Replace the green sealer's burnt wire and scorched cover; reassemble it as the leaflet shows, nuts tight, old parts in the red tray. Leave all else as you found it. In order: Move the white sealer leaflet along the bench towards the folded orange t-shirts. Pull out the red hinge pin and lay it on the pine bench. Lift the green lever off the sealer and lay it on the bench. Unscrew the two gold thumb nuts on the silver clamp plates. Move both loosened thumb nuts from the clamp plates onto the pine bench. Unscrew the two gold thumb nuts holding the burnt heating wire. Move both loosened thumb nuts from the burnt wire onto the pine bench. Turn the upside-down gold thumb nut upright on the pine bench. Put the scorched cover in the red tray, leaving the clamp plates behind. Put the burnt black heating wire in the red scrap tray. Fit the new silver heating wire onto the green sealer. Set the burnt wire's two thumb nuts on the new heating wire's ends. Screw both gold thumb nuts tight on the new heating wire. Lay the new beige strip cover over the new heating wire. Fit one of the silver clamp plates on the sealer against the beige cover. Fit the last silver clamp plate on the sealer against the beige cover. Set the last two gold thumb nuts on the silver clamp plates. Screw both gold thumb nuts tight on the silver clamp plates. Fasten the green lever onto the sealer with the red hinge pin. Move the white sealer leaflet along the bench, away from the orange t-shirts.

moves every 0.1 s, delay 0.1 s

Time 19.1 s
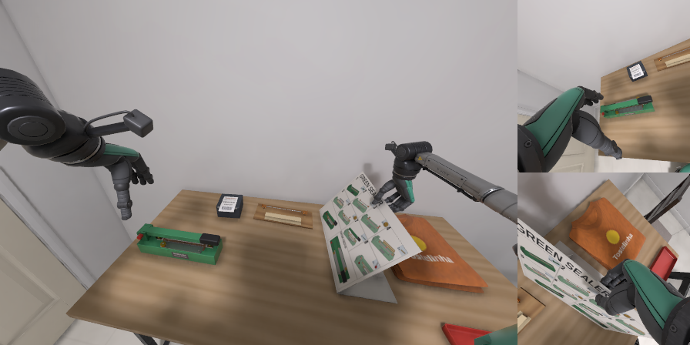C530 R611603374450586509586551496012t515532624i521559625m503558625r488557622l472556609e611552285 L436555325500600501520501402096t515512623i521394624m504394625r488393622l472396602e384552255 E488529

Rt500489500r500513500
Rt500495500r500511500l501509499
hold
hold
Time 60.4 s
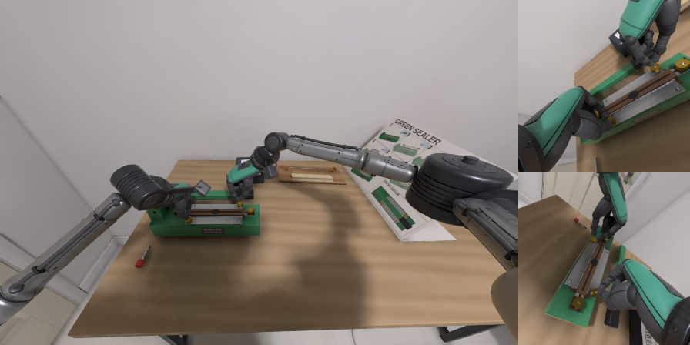C537 R488598349501600500401501513000t516544622i516556625m506543571r491540562l479539555e581545304 L451598333499600500501500400000t515463624i516443626m507456574r490460566l478461559e400582249 E488529

R499495499500545500500r499501503l500500502 L499495501500545499500
R499495500500544500500t500499500l500500502 L499495501501544499500
R500496500500547500500 L500496500501546499500
R500498500500550500500r500500501 L500497500500549499500
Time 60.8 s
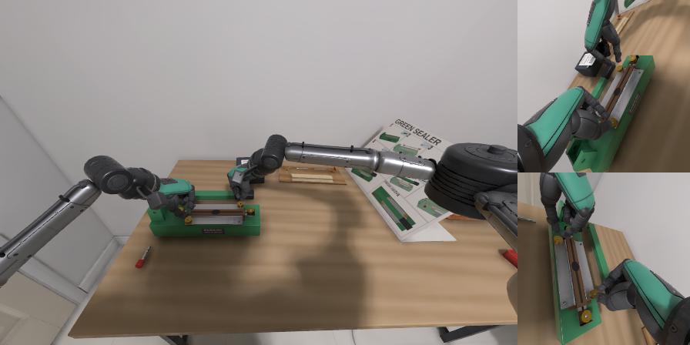C537 R488596349500600500428500570000t515538625i516556626m506544574r490540566l479539559e586539303 L451596333499600500441500420000t515463624i516444625m507456574r490460566l478461559e394576246 E488529

R499499500500554500500e472497511 L500498501500554499500
R499500501500558499500 L499499501500558500500
R500499501500562498500 L500500501500561500500
R500500500500563498500e444505510 L500499500500562500500
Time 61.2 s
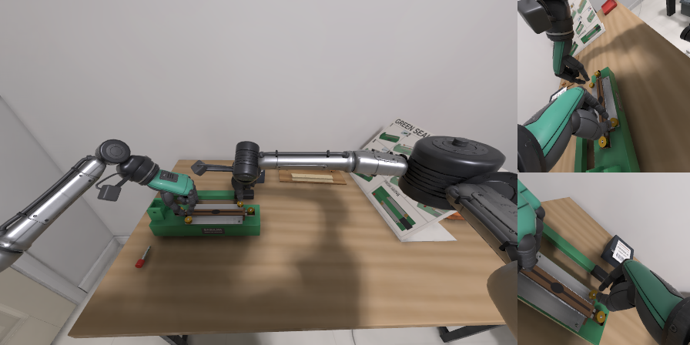C537 R488596349499600500499500600000t515538624i516556626m506544574r490540566l479539559e576539306 L451596333500600501401500486000t515463624i516444625m507456574r490460566l478461559e398572255 E488529

R500500499500549499500 L501499500499549500500
R500500499500525498500 L501498500499525500500
R501500498500508498500
hold
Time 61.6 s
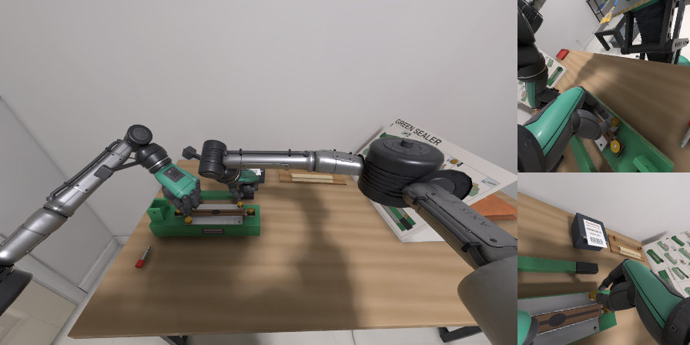C537 R488596349500600500552500585000t515538624i516556626m506544574r490540566l479539559e559541309 L451596333501600500408501540000t515463624i516444625m507456574r490460566l478461559e408566268 E488529

hold
hold
R500510500 L500510500
R500518500 L500519500
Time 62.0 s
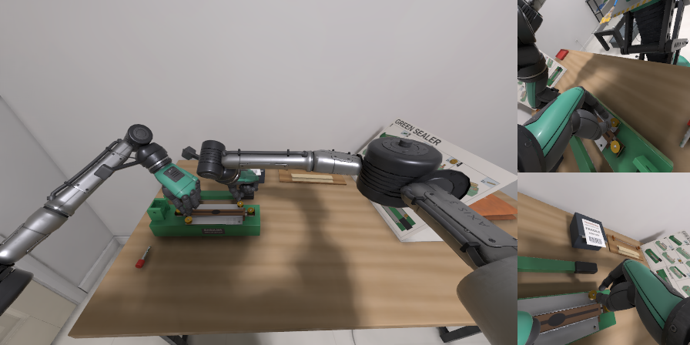C537 R488597349500600501553499585000t515538624i516556626m506544574r490540566l479539559e558541309 L451597333501600500408500540000t515463624i516444625m507456574r490460566l478461559e408567268 E488529

R500518500 L500519499
R500512500500496501500 L500512500500496500500
R500506500500476501500e522496499 L500506500501476500500
R500505500499453500500e542491496 L500504500500453500500
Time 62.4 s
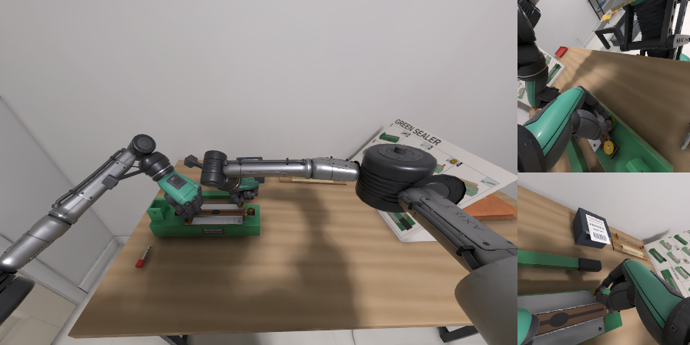C537 R488602350500600501548499588000t515538624i516556626m506544574r490540566l479539559e558544309 L451602333501600500406500535000t515463624i516445625m507456574r490460566l478461559e408569268 E488529

R500505500499440500500e551492492 L499504500500440500500t500499501
R500505499499438500500e549496489 L499504500500438499500
R500505499499441500500e541498488 L499504500500442499500i500498501
R501505499499445500500e529495490 L499504500500446499500
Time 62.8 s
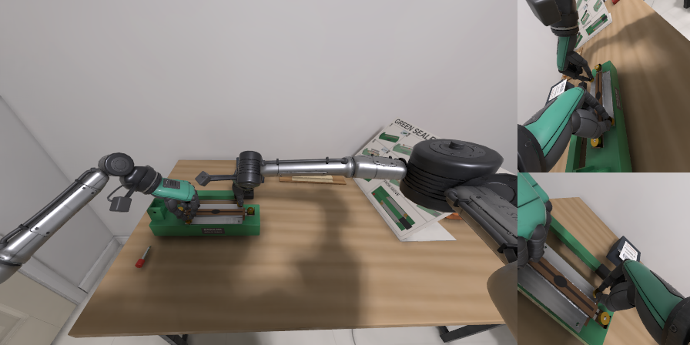C537 R488601350500600501469500595000t515538624i516556626m506544575r490540566l479539559e576540307 L451601333500600501411500455000t514462625i516445625m507456574r490460566l478461559e397575253 E488529

R501505499499450501500e519493492 L500504500500450499500e495510480
R501505499499455501500t500499500 L500504500500455499500t502501500i499498501
R501505499499459501500 L500504500499459499500
R501505500499459500500i500499499 L500504500499459500500
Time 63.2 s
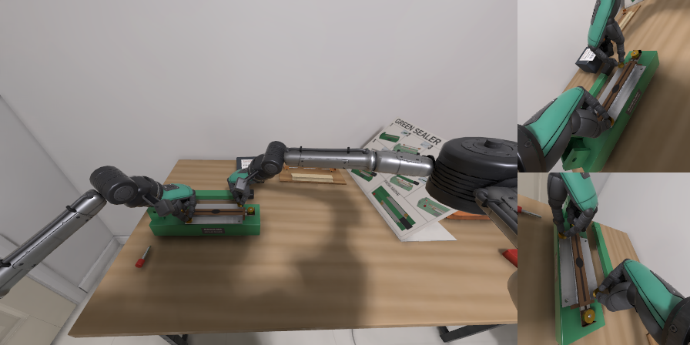C537 R488601350500600501415500553000t515538624i516557626m506544575r490540566l479539559e585537304 L451601333501600501459501409000t514461624i516444626m507456574r490460566l478461559e394578244 E488529

R501505500500458500500 L500504500499458500500
R500505499500457500500e482531504 L500504500500457500500
R501505499499452500500e470535506 L500504500499452500500t502502500
R501505499498444499500 L500504500499445500500
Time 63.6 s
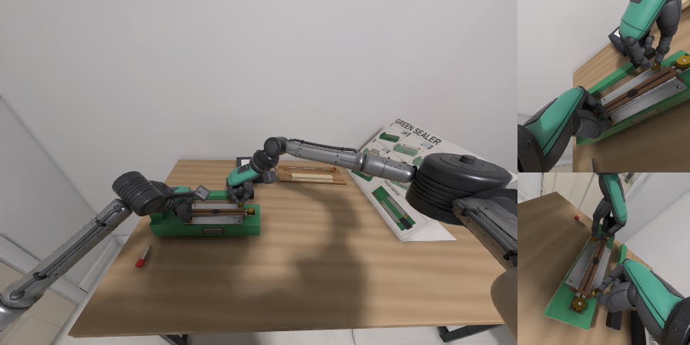C537 R488602350500600501400500496000t515537624i516556625m506544575r490540566l479539559e581545305 L451601333501600501518501402000t515461624i516444626m507456574r490460566l478461559e400583247 E488529

R501502499499454500500i500498500 L500502500499455500500t501502500
R501498499499477500500 L500498500499477501500
R501497499499509499500 L500496499499508501500
R501498500500538499500 L500497499500538501500t499500500
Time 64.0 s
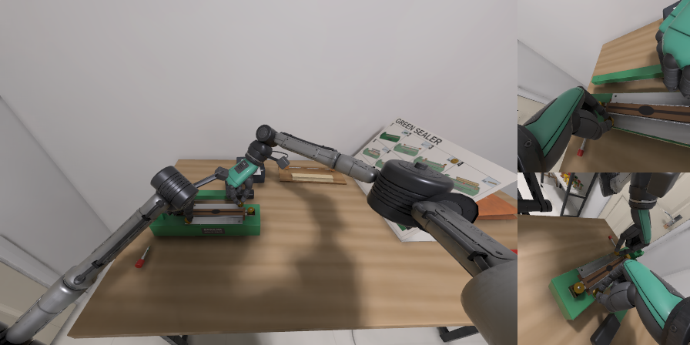C537 R488601349500600500413500450000t515537624i516556626m506544575r490540566l479539559e567550307 L451601332501600500561500421000t516463624i516443626m507456574r490460566l478461559e413587254 E488529

R501498499500552500500e546493488 L500498498500552500500t499499500i500501499
R501499499500551501500i500499500 L500498498501551500500
R500499500500548501500 L500499500501547499500t499499500
R499500500500546500500i500501500 L500500500500546499500
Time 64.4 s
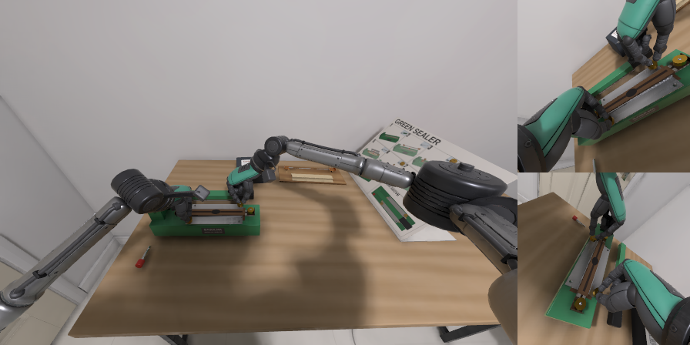C537 R488601349501600500401501516000t515537624i516555625m506544575r490540566l479539559e581548304 L451600333500600500498500400000t516463624i516444625m507456574r490460566l478461559e401583247 E488529

R499500499501544500500e508504496 L499499500500545499500
R499500498501545500500e500523496 L499499500501546499500
R500500499500551500500e489526500 L499499500500551500500
R500500501500557500500 L499499501500556500500
